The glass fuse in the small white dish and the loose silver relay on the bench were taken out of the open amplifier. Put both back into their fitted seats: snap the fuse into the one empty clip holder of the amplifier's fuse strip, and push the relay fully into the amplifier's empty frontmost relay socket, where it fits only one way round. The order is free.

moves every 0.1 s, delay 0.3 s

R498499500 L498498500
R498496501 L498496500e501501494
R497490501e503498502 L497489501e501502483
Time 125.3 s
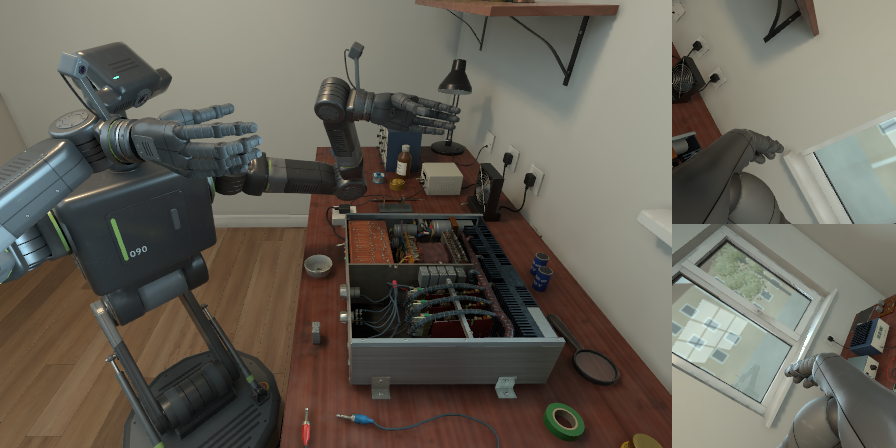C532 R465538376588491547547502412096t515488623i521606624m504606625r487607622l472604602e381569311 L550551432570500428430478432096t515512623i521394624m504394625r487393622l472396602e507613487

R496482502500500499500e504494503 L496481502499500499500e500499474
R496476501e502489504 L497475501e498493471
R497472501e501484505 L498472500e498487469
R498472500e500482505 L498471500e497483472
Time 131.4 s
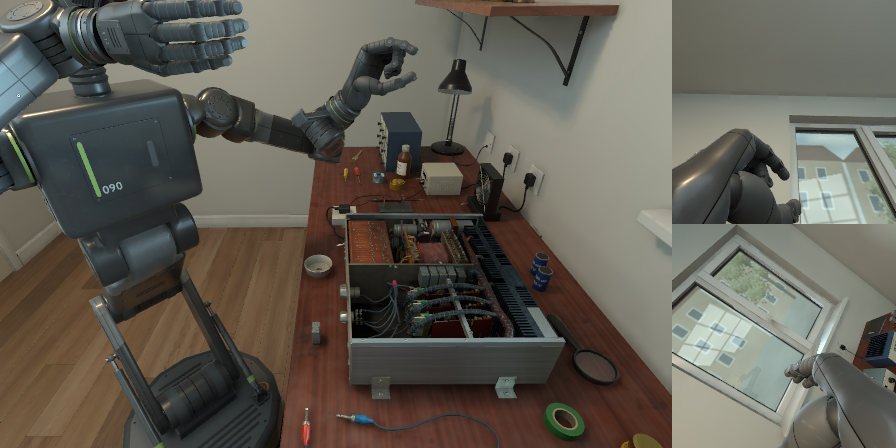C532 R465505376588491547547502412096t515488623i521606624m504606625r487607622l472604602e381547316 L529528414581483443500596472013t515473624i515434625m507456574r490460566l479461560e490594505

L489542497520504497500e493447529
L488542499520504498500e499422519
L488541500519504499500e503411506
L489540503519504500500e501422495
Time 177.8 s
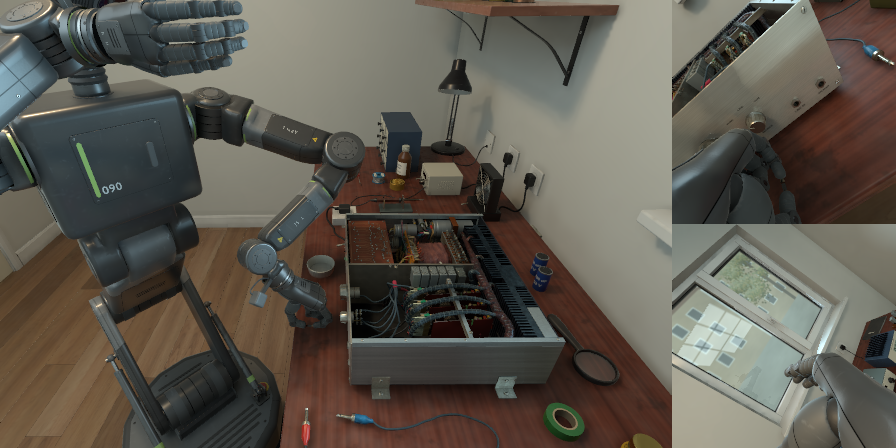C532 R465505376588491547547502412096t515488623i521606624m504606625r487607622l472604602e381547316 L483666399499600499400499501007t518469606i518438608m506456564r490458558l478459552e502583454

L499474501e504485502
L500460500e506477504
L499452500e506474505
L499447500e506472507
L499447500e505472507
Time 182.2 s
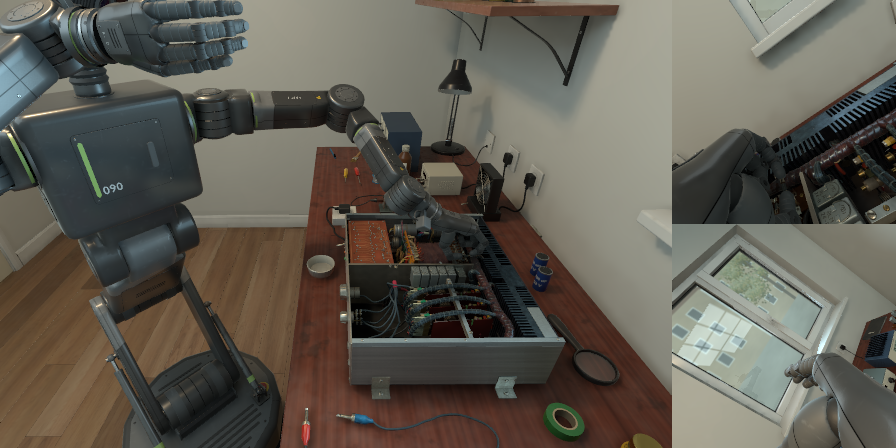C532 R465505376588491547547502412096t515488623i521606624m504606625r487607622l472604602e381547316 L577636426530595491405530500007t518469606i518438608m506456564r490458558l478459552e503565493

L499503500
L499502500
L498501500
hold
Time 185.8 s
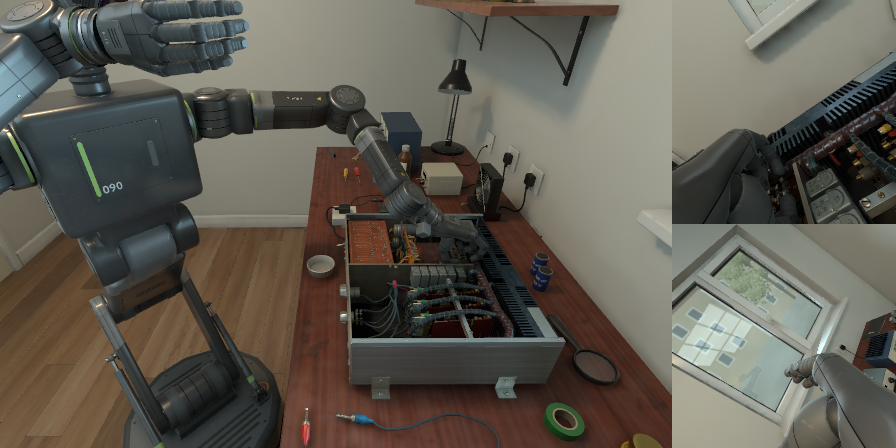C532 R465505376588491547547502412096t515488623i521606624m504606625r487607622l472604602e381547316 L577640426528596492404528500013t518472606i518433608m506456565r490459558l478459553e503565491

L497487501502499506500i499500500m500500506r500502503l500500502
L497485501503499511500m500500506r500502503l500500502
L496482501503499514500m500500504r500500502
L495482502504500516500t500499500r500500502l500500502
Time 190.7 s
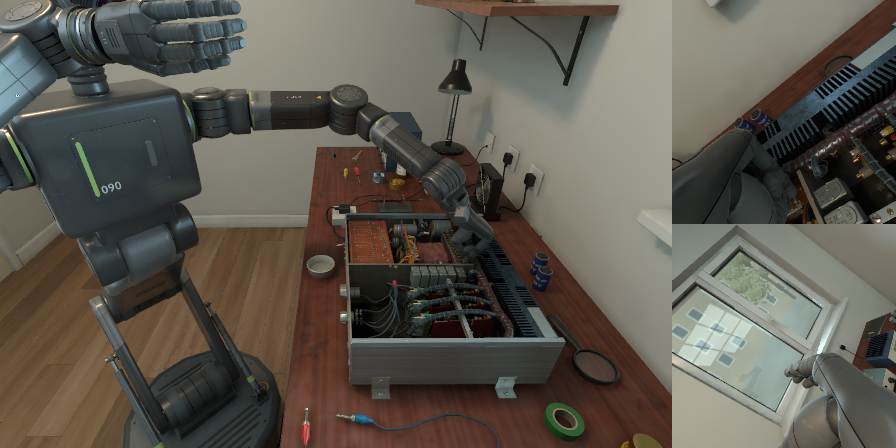C532 R465505376588491547547502412096t515488623i521606624m504606625r487607622l472604602e381547316 L577637426490599499401490499000t521457580i518458623m506456575r490460566l478461559e506563481

L495486504500500497500i498492503
L491481506500500494500i499492503
L487478506500500492500i500500501
L488479506500500493500i501505499
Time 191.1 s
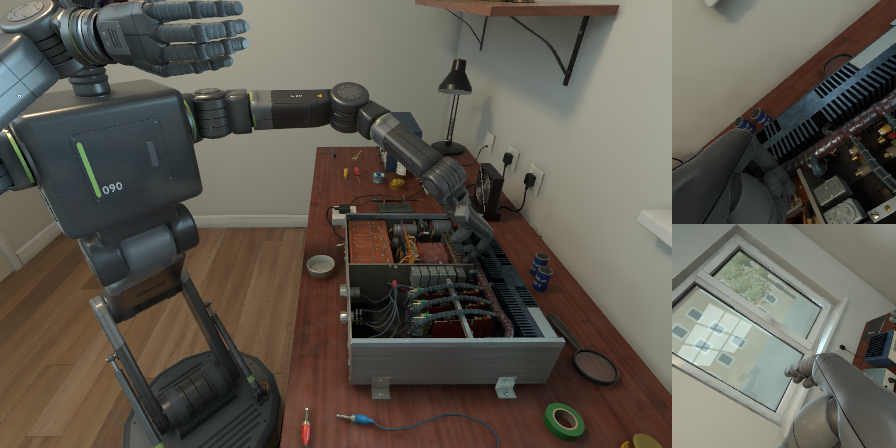C532 R466506376588492547547502412096t515488623i521606624m504606625r487607622l472604602e381547316 L577636426489599500401489499000t521456581i517453624m506456575r490460566l478461559e506561482

L492486503500500495500i501506498
L496494501
hold
Li500502500
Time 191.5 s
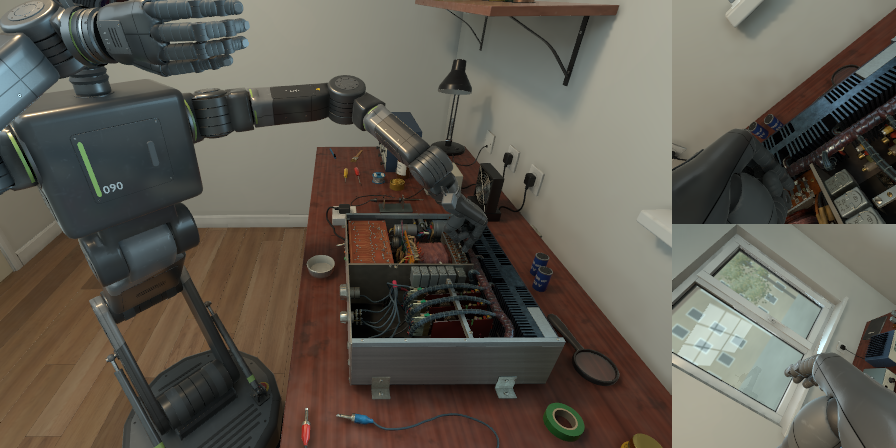C532 R465505376588491547547502412096t515488623i521606624m504606625r487607622l472604602e381547316 L573629429498600500400498499000t521456581i517448626m506456575r490460566l478461559e504558490

L499499500
Li500501500
Li500499500
L498499500
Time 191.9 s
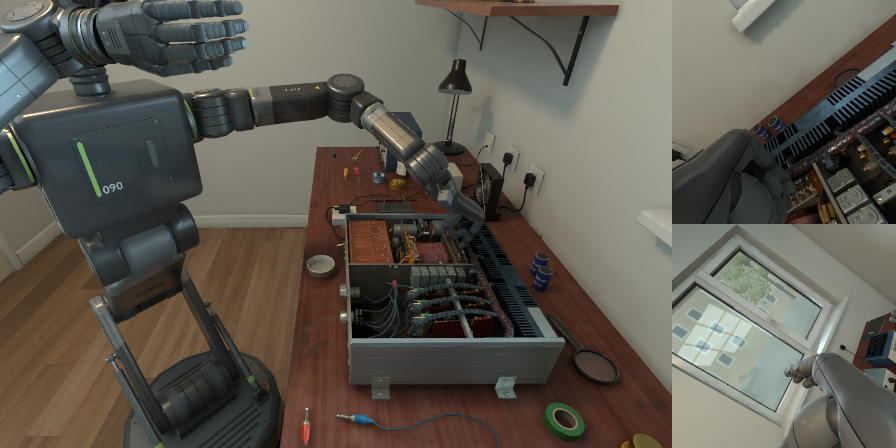C532 R465506376588491547547502412096t515488623i521606624m504606625r487607622l472604602e381547316 L573628429500600500400500499000t521456581i517452624m506456575r490460566l478461559e503558491

hold
hold
L499499501i500498501
hold
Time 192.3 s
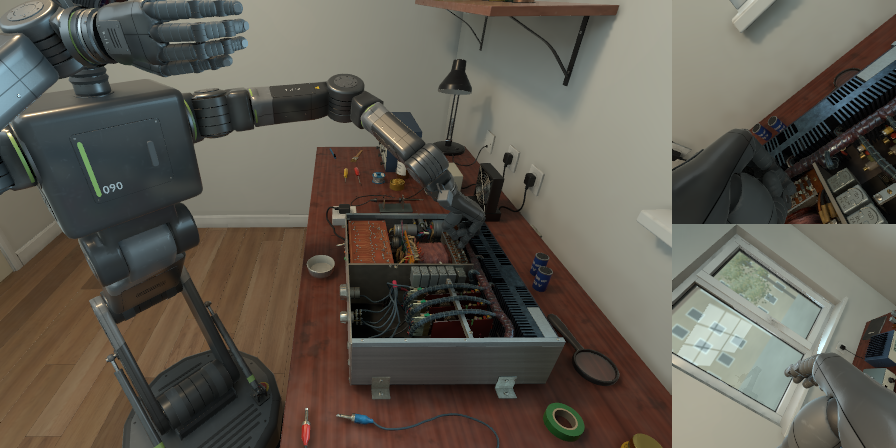C532 R465505376588491547547502412096t515488623i521606624m504606625r487607622l472604602e381547316 L573628429500600500400500499000t521456581i518454624m506456575r490460566l478461559e504558491

hold
L489498495499500496500
L478498490498500492500
L467497485496501487500
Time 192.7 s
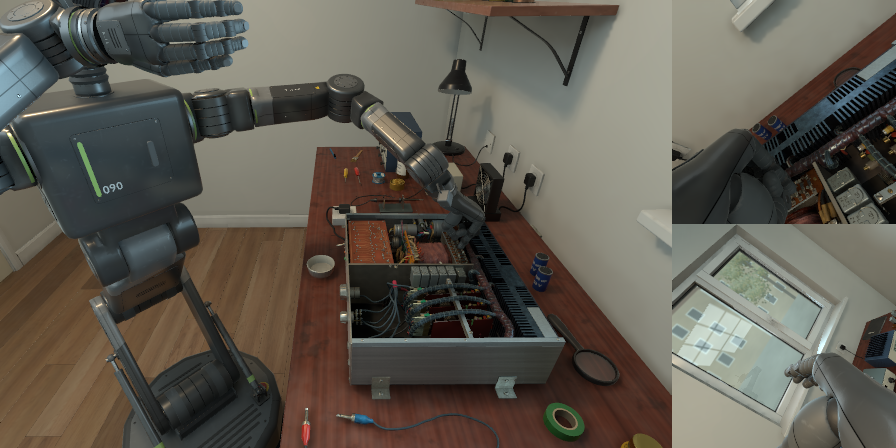C532 R465505376588491547547502412096t515488623i521606624m504606625r487607622l472604602e381547316 L573628429500600500400500499000t521456581i518453624m506456575r490460566l478461559e503558491

L462497482495501484500
L460498481495501483500e498502507
L461501482495501485500
L467504487496501490500
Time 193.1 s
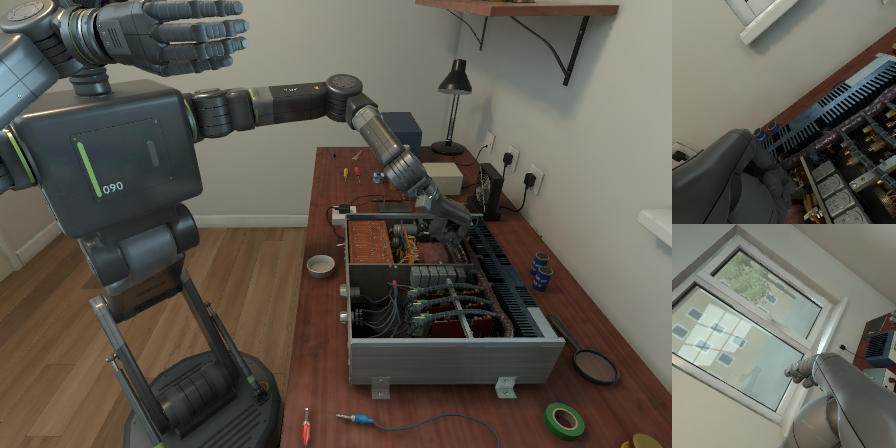C532 R465505376588491547547502412096t515488623i521606624m504606625r487607622l472604602e381547316 L565628425513599496401513500000t521456581i518452625m506456575r490460566l478461559e502559495

L471508492
L477510496
L480512497500500500500
L487510498
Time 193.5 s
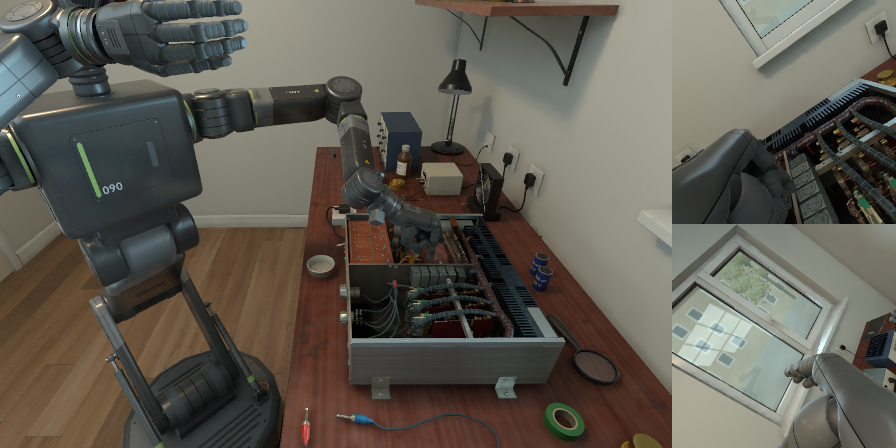C532 R465505376588491547547502412096t515488623i521606624m504606625r487607622l472604602e381547316 L551629418530595490405530499000t521456581i518452625m506456575r490460566l478461559e502561496

L493509499
L497506500
L499506500
L499505500
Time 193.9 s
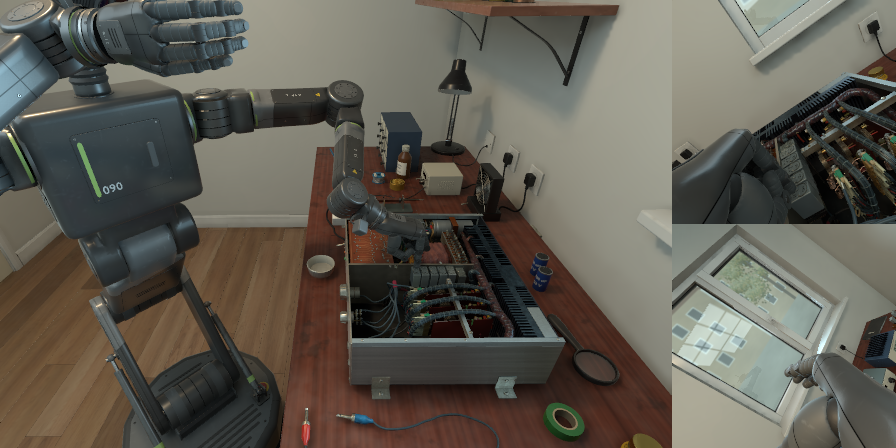C532 R465505376588491547547502412096t515488623i521606624m504606625r487607622l472604602e381547316 L544633417531595490405531499000t521456581i518452625m506456575r490460566l478461559e503563494

L498508500i499500500
L499510500
L499512500
L499514501
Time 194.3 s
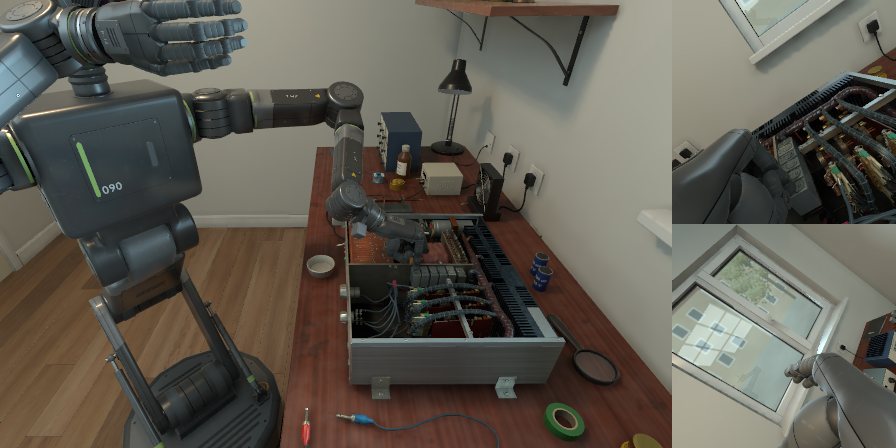C532 R465505376588491547547502412096t515488623i521606624m504606625r487607622l472604602e381547316 L544635417531594489405531499000t521456581i518452625m506456575r490460566l478461559e503564493

L499517501
L500519501
L500521501e502502493
hold
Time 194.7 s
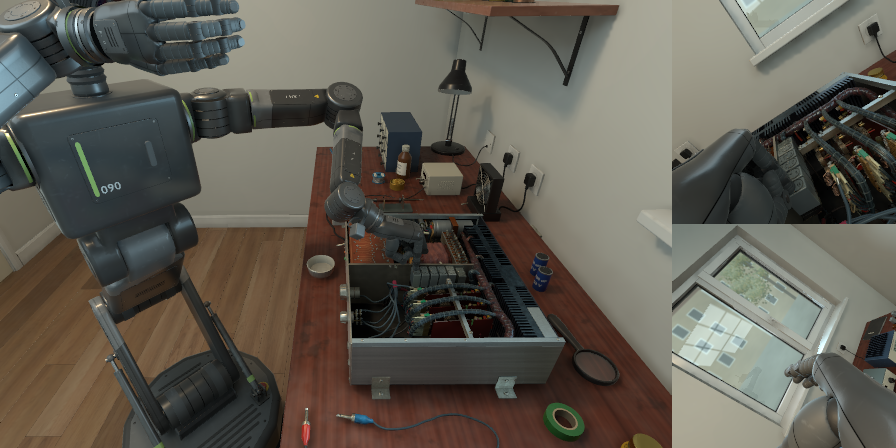C532 R464505377588491547547502412096t515488623i521606624m504606625r487607622l472604602e381547316 L544635417533594489405533499000t521456581i517451625m506456575r490460566l478461559e503564493

hold
L501517501i500502499
L501513501
L501509501i500503499
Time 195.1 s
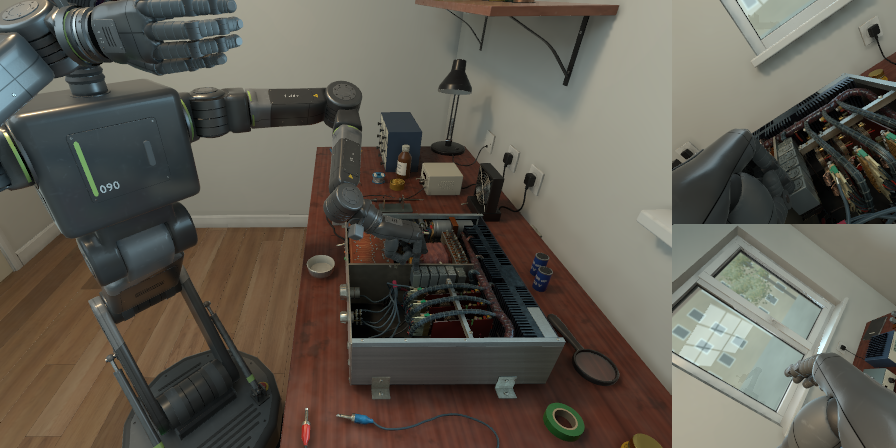C532 R464505377588491547547502412096t515488623i521606624m504606625r487607622l472604602e381547316 L544635417534594489406534499000t521456581i517451625m506456575r490460566l478461559e503564492

L500505501
L499501501i500503499
L498497501
L495493500
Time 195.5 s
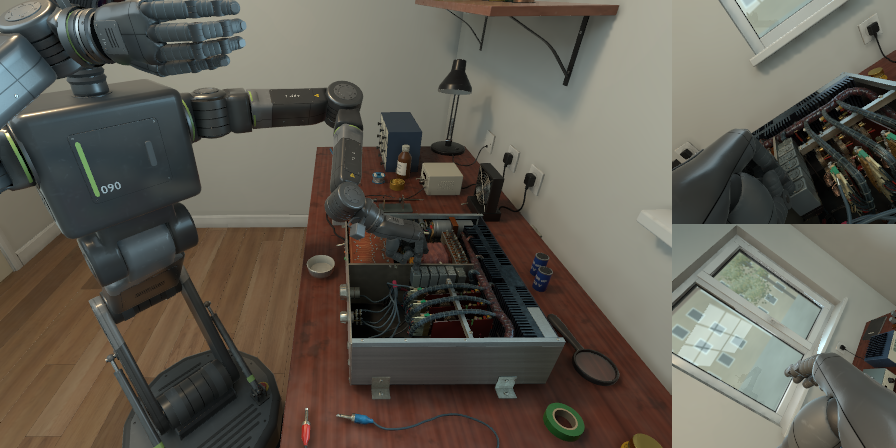C532 R465505376588491547547502412096t515488623i521606624m504606625r487607622l472604602e381547316 L544635417532594489405532499000t521456581i517452625m506456575r490460566l478461559e503564493

L490490498
L486492497i500499500
L486497497i500498501
L490500499
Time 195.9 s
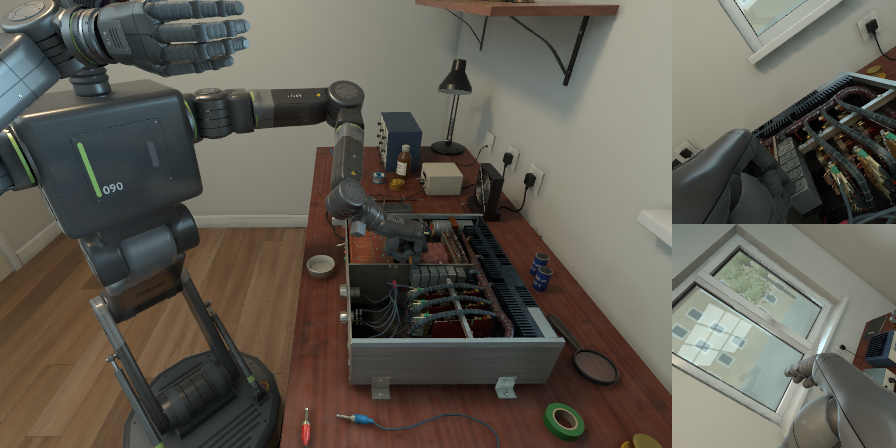C532 R466505376588492547547502412096t515488623i521606624m504606625r487607622l472604602e381547316 L543633417530595490405531500000t521456581i517454624m506456575r490460566l478461559e503563494

hold
hold
hold
hold
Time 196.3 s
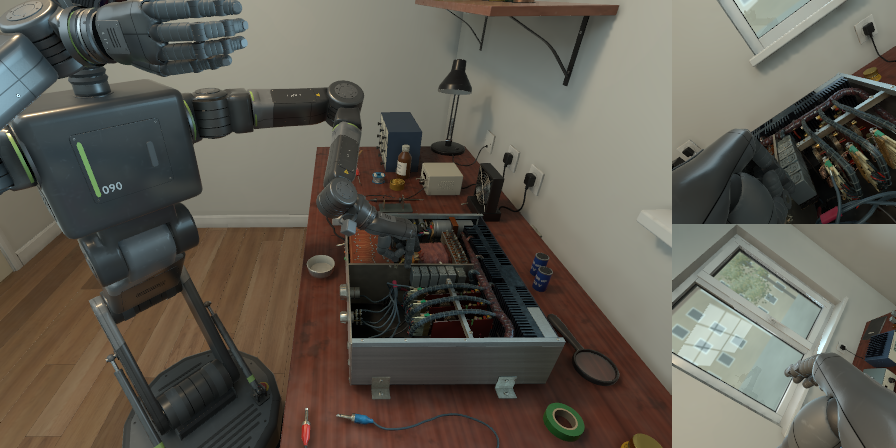C532 R465505376588491547547502412096t515488623i521606624m504606625r487607622l472604602e381547316 L539632416531595490405531499000t521456581i517452625m506456575r490460566l478461559e503563493

L499503499
L499508499
L499511499
L499510499
L501506500
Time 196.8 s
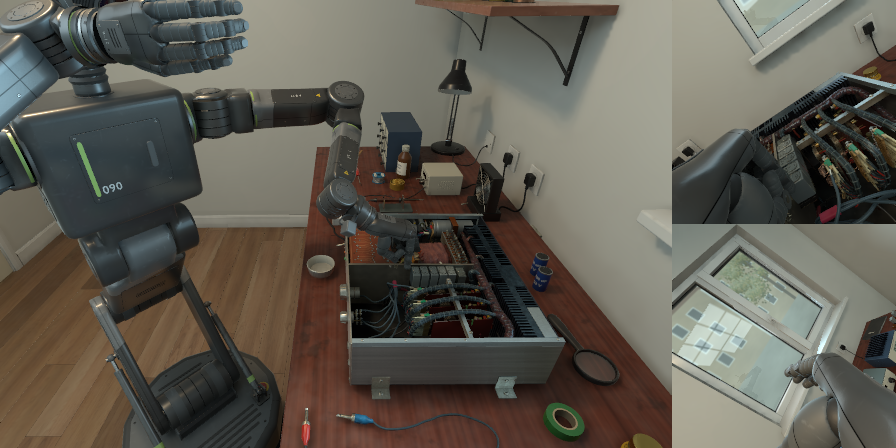C532 R465505376588491547547502412096t515488623i521606624m504606625r487607622l472604602e381547316 L539634416530595490405531499000t521456581i517452625m506456575r490460566l478461559e503563493

L503502500
L504499500
L503498500
L502498500
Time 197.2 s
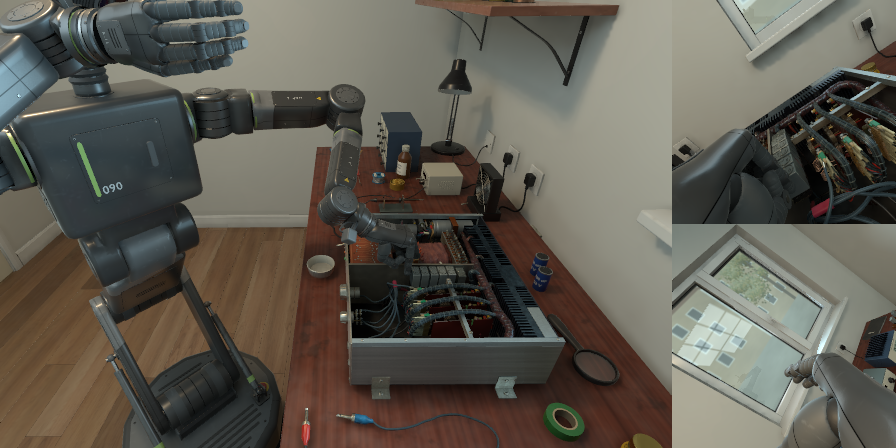C532 R465505376588491547547502412096t515488623i521606624m504606625r487607622l472604602e381547316 L539637416530595490405530499000t521456581i517452625m506456575r490460566l478461559e503565492

hold
Li499498501
L499499500i499497501
hold
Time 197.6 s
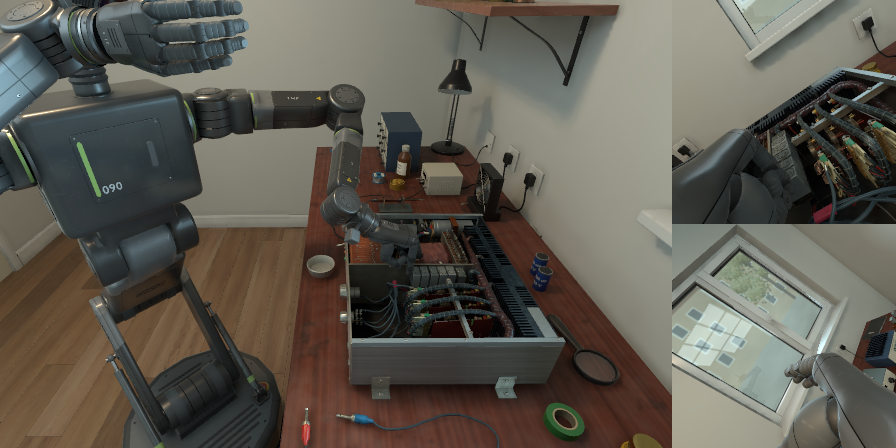C532 R465505376588491547547502412096t515488623i521606624m504606625r487607622l472604602e381547316 L541637416530595490405530500000t521456581i518454624m506456575r490460566l478461559e503565492

L497498500i499496501
L493496500i499496501e500497501
L491489500i499496501e500493502
L492479500i499498501
L490470501i500498501
L484462504499500499500i500499500
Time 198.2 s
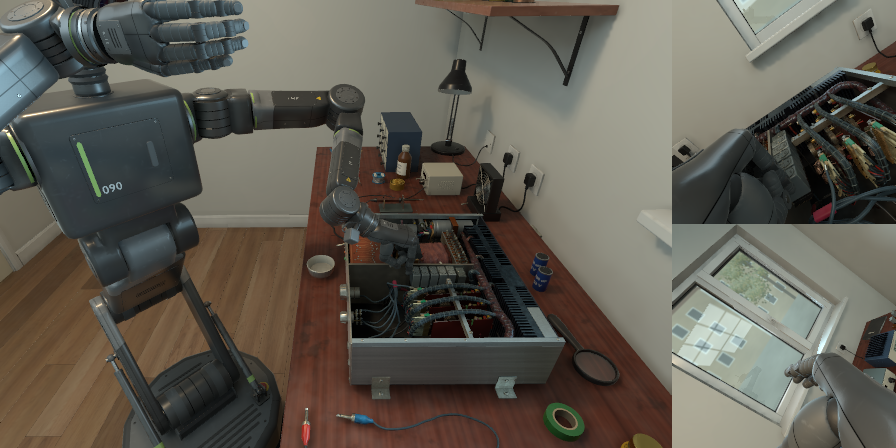C532 R465505376588492547547502412096t515488623i521606624m504606625r487607622l472604602e381547316 L540637416530595490405531499000t521456581i517453624m506456575r490460566l478461559e503565492

L476460507499500498500i500501500
L470460509499500497500
L467463510499501497500
L468466510499501497500e496492510
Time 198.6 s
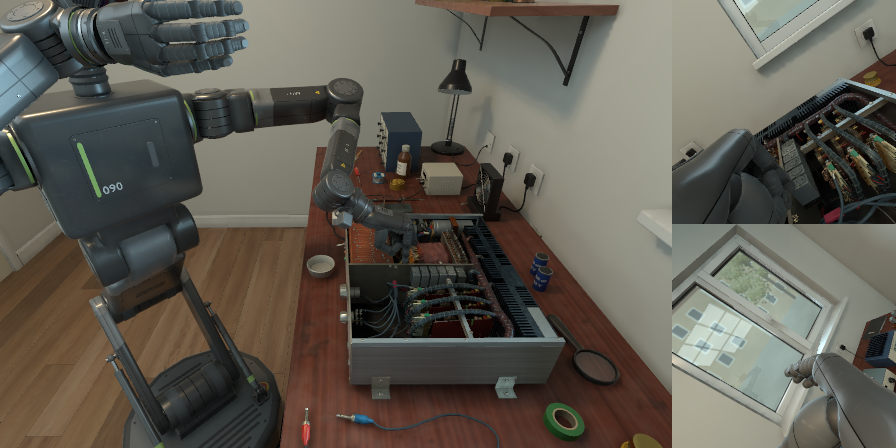C532 R465505376588491547547502412096t515488623i521606624m504606625r487607622l472604602e381547316 L536626416531595489405531499000t521456581i517452625m506456575r490460566l478461559e502561495

L473471508500500497500e497491506
L479477506500500498500
L487486503500500499500
L494493501
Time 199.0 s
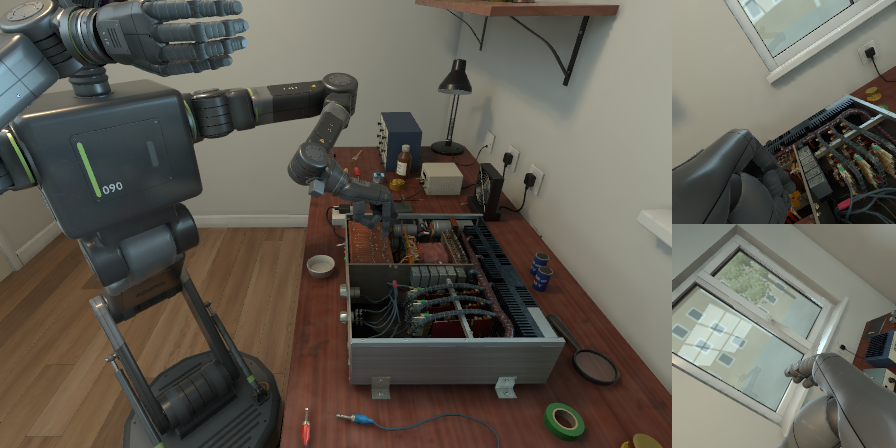C532 R465505376588491547547502412096t515488623i521606624m504606625r487607622l472604602e381547316 L524611420535593487406535500000t521456581i517452624m506456575r490460566l478461559e500558501

hold
hold
hold
hold
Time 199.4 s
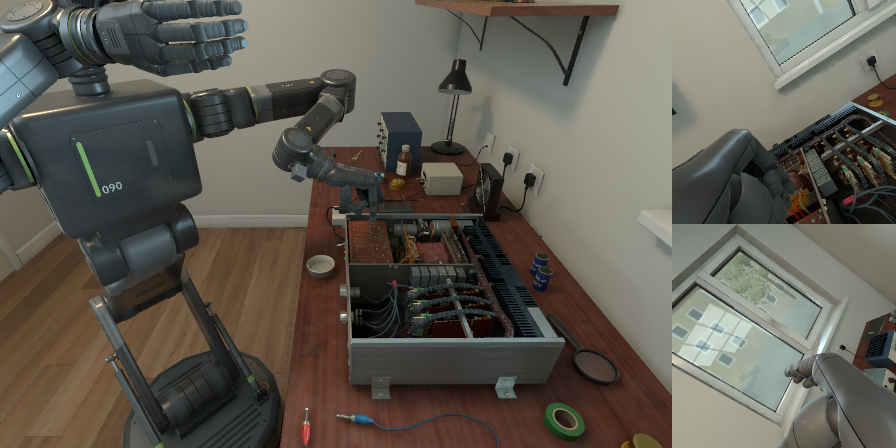C532 R465505376588491547547502412096t515488623i521606624m504606625r487607622l472604602e381547316 L518605422537592487407537499000t521456581i517452624m506456575r490460566l478461559e499557502

hold
L499499499
hold
hold
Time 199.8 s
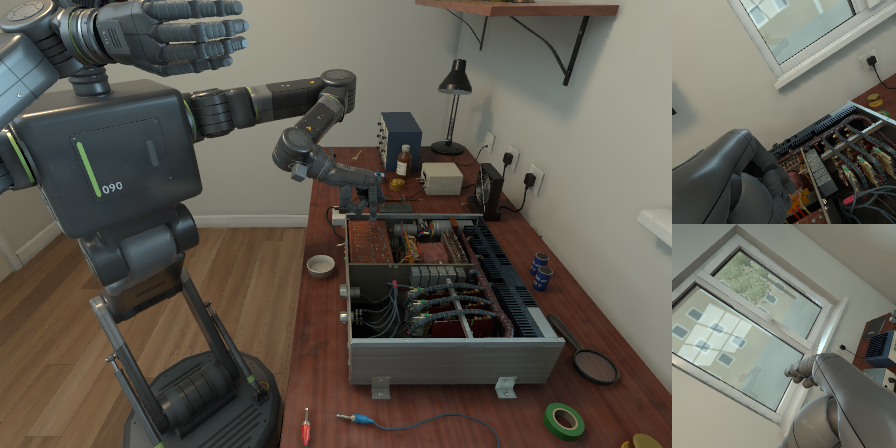C532 R465505376588491547547502412096t515488623i521606624m504606625r487607622l472604602e381547316 L518605422537592487407537499000t521456581i517452624m506456575r490460566l478461559e499557502

hold
hold
hold
hold
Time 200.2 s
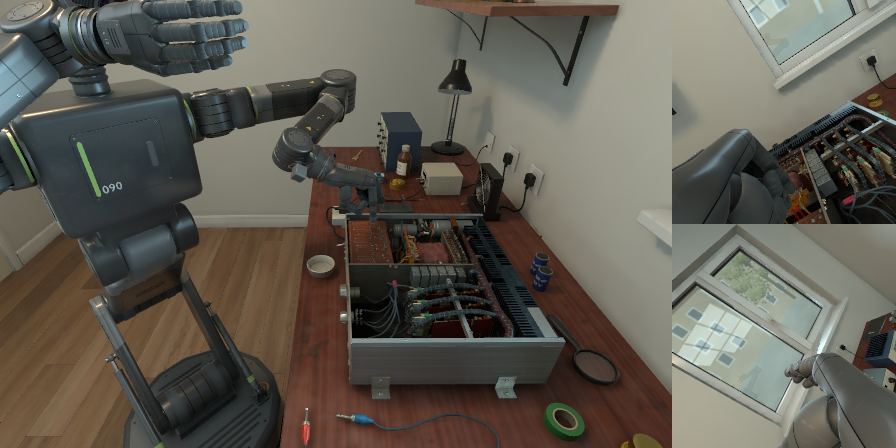C532 R465505376588491547547502412096t515488623i521606624m504606625r487607622l472604602e381547316 L518605422537592487407537499000t521456581i517452624m506456575r490460566l478461559e499557502

done
